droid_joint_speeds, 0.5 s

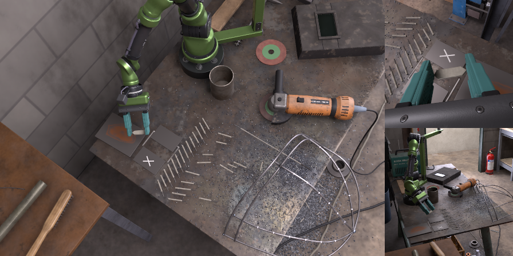R joints 21 14 -41 138 82 52 30, 297 -255 117, 73 -9 -67, -11 -99 2, 48. Camera 815 -46 1249, -40 -3 -92, 16 98 -10

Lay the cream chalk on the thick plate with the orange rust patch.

[0.60, 0.68, 0.07, -0.40, -0.27, 0.65, -0.46, 0.60]
